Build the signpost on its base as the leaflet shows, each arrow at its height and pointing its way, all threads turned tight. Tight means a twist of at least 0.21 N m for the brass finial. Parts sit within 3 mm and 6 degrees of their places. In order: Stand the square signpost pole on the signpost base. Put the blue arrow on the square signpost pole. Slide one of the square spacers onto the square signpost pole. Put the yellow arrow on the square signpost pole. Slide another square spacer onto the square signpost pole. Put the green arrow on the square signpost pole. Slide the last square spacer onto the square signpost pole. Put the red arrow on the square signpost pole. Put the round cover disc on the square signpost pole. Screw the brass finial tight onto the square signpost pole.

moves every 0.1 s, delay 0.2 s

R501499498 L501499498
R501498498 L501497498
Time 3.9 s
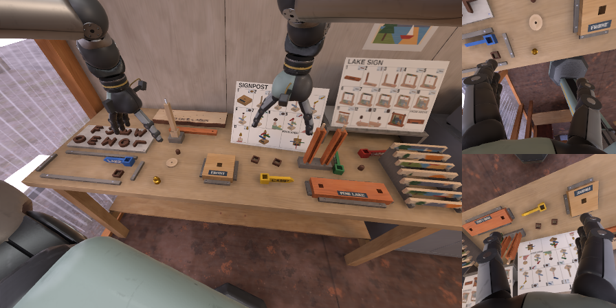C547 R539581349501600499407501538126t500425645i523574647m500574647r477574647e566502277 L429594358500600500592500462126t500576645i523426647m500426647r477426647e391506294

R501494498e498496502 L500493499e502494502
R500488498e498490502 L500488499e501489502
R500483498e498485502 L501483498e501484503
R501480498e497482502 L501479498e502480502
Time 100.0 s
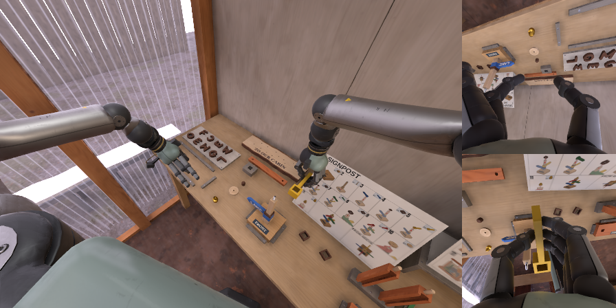C547 R574645347506600492569490428006t500487645i523511647m500511647r477511647e594545288 L459642365547587516463503593049t500535645i523398629m500468646r477399631e374560300

R471500496501499500500e482497507
R474500496e482494506
R482499496e486497505
R489500497500500500500
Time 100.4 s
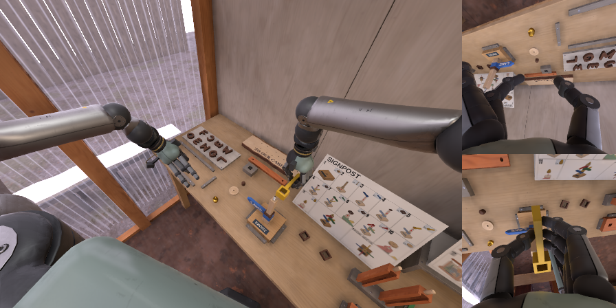C547 R562645346507600493569490429006t500487645i523511647m500511647r477511647e590545290 L459642365547587516463503593049t500535645i523398629m500468646r477399631e375560299

R495500498
hold
hold
hold
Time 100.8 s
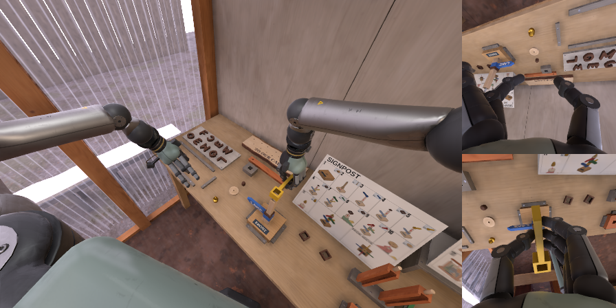C547 R557646346507600493569490429006t500487645i523511647m500511647r477511647e586544291 L460642365547587516463503593049t500535645i523398629m500468646r477399631e375560300

R501500498
R501503498501501499500
R501509498
R500513498
R500512498
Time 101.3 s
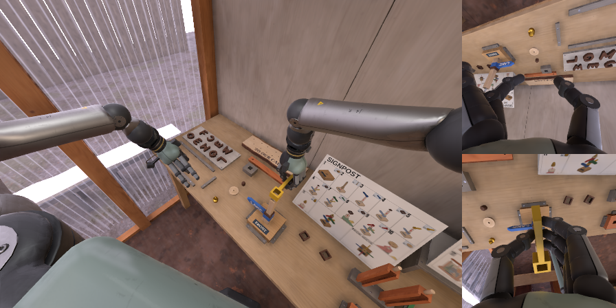C547 R558647346507600493569490428006t500487645i523511647m500511647r477511647e586544291 L459642365547587516463503593049t500535645i523398629m500468646r477399631e375560300

R501510498
R501507498
R501505498
R501504498
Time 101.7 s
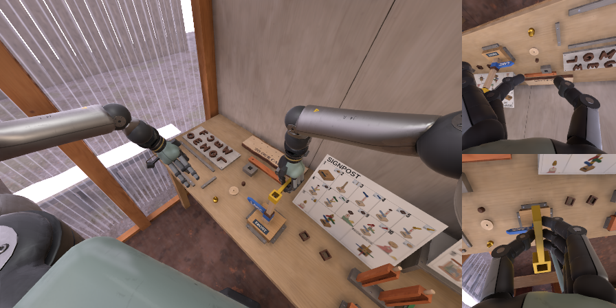C547 R558652346508599494569490428006t500487645i523511647m500511647r477511647e586548291 L459642365547587516463503593049t500535645i523398629m500468646r477399631e375560300

R501504499
R500504499
R500504499
hold
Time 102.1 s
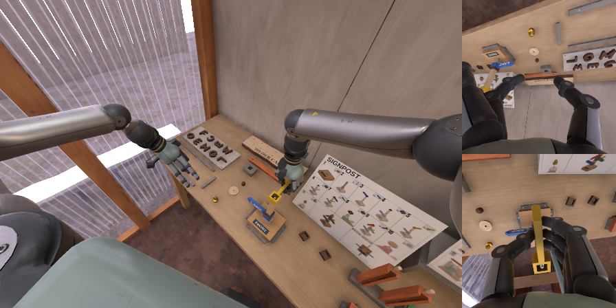C547 R558655346508599493569490428006t500487645i523511647m500511647r477511647e585549292 L459642365547587516463503593049t500535645i523398629m500468646r477399631e375560300

R501500498
hold
hold
R501502498
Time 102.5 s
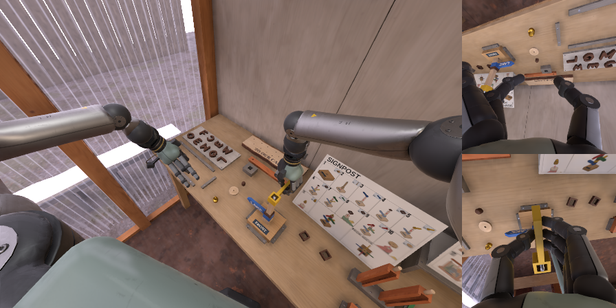C547 R558656346508599493569490428006t500487645i523511647m500511647r477511647e585550292 L459642365547587516463503593049t500535645i523398629m500468646r477399631e375560300

R500506498
R500509498
R501511498
R501513499
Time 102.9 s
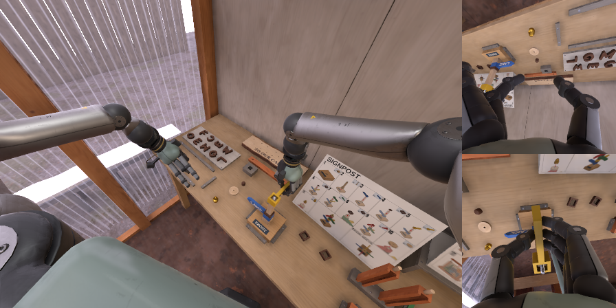C547 R557658346508599493569490428006t500487645i523511647m500511647r477511647e585552292 L459642365547587516463503593049t500535645i523398629m500468646r477399631e375560300

R500516499
R500521498
R501526498
R501529498
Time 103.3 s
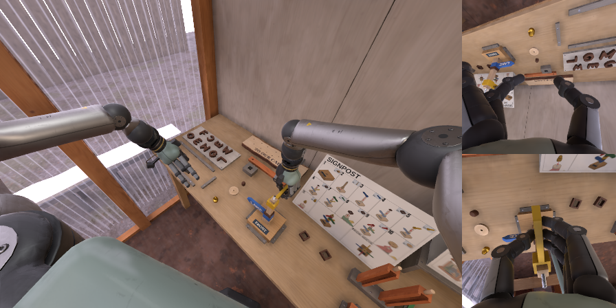C547 R557665346508599493569490428006t500487645i523511647m500511647r477511647e584555293 L459642365547587516463503593049t500535645i523398629m500468646r477399631e375560300

R501528499
R501522498
R501515498
R500509498
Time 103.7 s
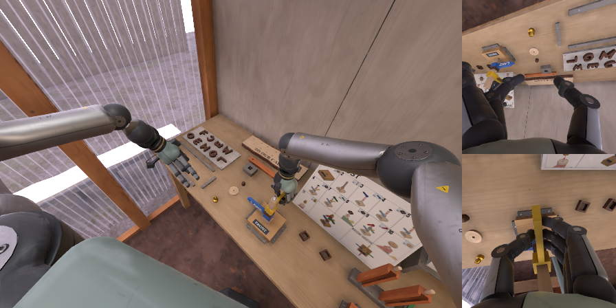C547 R558678346508599493569490428006t500487645i523511647m500511647r477511647e580565293 L459642365547587516463503593049t500535645i523398629m500468646r477399631e375560300

R501504499
hold
R500500498
hold
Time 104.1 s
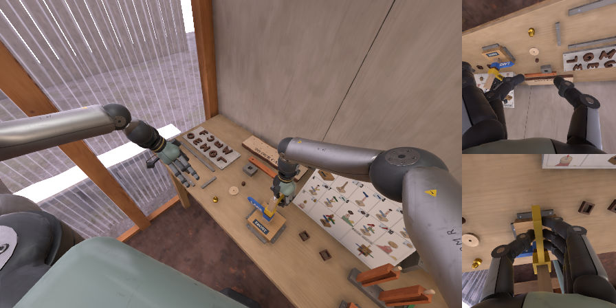C547 R558681346508599494569490428006t500487645i523511647m500511647r477511647e579567294 L460642365547587516463503593049t500535645i523398629m500468646r477399631e375560300

hold
Rt500516493i500490496m500489495r500490496
R501499498t500506498i500497499m500496499r500497499
Rt500499500i500501500m500501500r500501500
hold
Rt500499500i500501500m500501500r500501500
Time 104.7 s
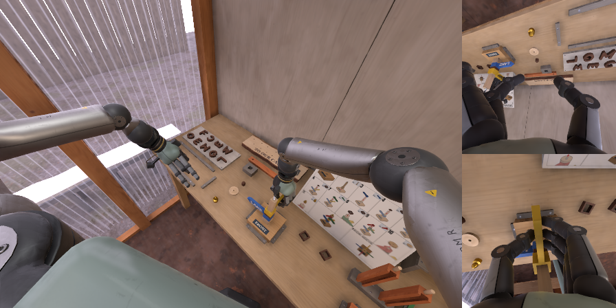C547 R558681346508600494569490428008t500486645i523511647m500511647r477511647e579567294 L460642365547587516463503593049t500535645i523398629m500468646r477399631e375560300

Rm500501500
Rt500498500i500503500m500503500r500503500
Rt500493499i500507499m500507499r500507499
Rt500490499i500509499m500509499r500508499
Rt500493500m500507500r500507500
Rt500497500m500504500
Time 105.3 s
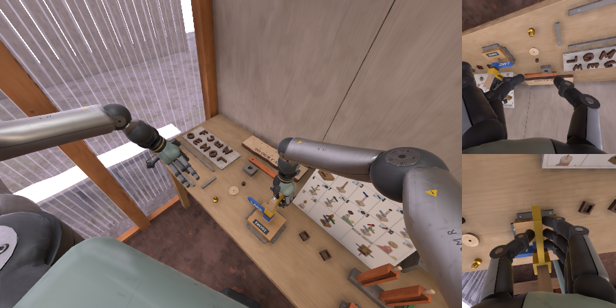C547 R558681346508600494569490428014t500483645i523515647m500515647r477515647e579567293 L460642365547587516463503593049t500535645i523398629m500468646r477399631e375560300

hold
hold
R502489500 L508502493t500501500m500498500
R504478502 L516506487
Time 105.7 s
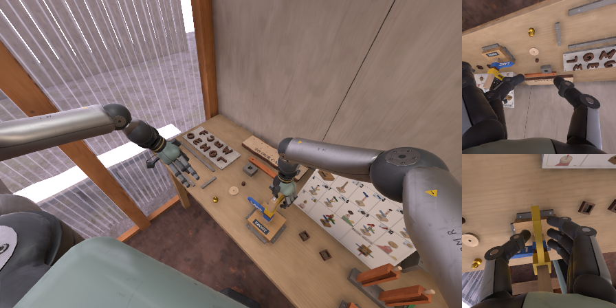C547 R558681346508600494569490428027t500477645i523522646m500521647r477521647e579567293 L460642365547587516463503593049t500535645i523398629m500468646r477399631e375560300

R508470505 L523509481
R511466506 L528510478
R519462506 L533513474
R528462502500501500500 L537516471
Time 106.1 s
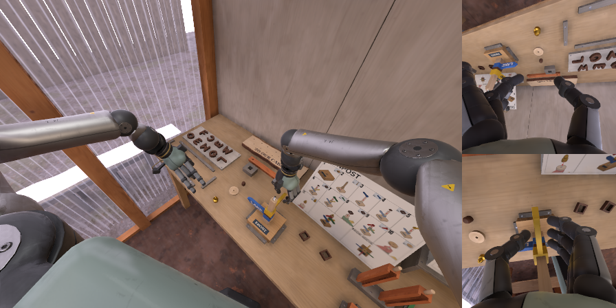C547 R560671348508600494569490428027t500477645i523522646m500521646r477521647e581562293 L467645359547587516463503593051t500535645i523398629m500466646r477399631e376561301

R541468492500502500500 L543518466
R551475481500503501500 L546519464
R556481474500504501500 L548520462500500501500e530515531
R556484471500505501500 L548520462e535518532
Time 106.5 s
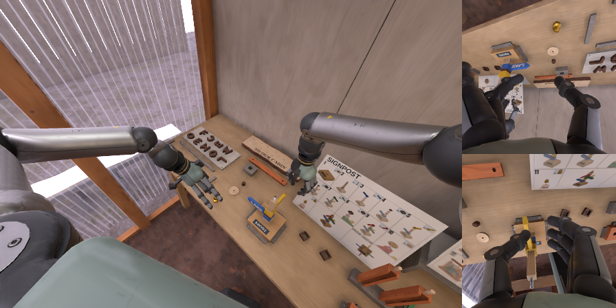C547 R577656345507600494567491426027t500477645i523522646m500521646r477521647e596549287 L486654344548586516463504593051t500535645i523398629m500466646r477399631e384566311

R557486470500505501500 L548521462e539522531
R555487471500505501500 L546522463e544524529
R555487471500505500500 L546521462e550526527
R553488471500504500500e527489470 L546521462
